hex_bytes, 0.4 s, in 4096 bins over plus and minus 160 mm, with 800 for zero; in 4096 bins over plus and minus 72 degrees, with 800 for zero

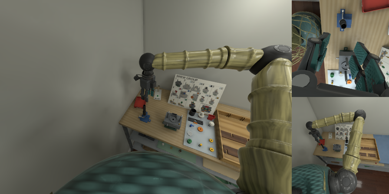R 11 454 450, 1 100 0, 60 0 80, 50. Base. Head 3 46. Camera 1655, 0 72 70, 100 0 0

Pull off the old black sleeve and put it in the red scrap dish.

9A476AAB17FE8027A88CB800800800800800
